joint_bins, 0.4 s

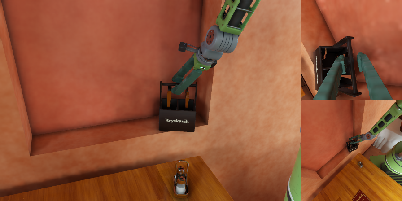R joints -78 34 123 40 -23 -85, 286 623 192, 38 57 -73, 73 30 61, 30. Torso joints 105. Camera -680 247 644, 79 41 -45, 46 -89 0

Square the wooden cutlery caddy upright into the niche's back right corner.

109 137 117 208 103 63 54 128
